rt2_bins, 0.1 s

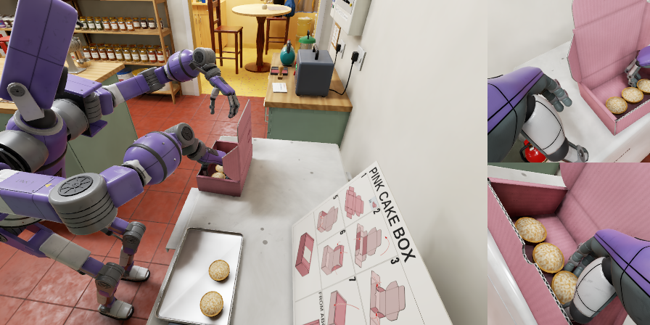R 573 104 22, 0 0 -100, 89 46 0, 49, tips 15 14 124, 21 78 125, 4 78 125, -13 73 121. L 542 344 141, -9 -33 -94, -97 26 0, 64, tips 15 -7 125, 21 -86 125, 4 -86 125, -13 -86 122. Base. Camera 751 -503 593, -11 77 -63, 99 14 0

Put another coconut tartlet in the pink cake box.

0 128 128 128 128 128 128 92 128 128 128 128 128 128 128 128 128 128 129 128 128 128 128 128 128 128 86 128 128 128 128 128 128 128 128 128 128 128 128 128 128 128
